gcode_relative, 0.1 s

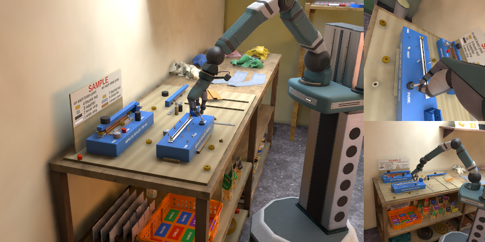R 633 50 122, -19 -11 -98, 96 20 -21, 0, tips 15 38 124, 16 55 125, 6 45 65. Base. Camera 1187 1494 701, -29 -88 -37, -95 31 1

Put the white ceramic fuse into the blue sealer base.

G91 G1 X0.5 Y-0.1 Z-1.1
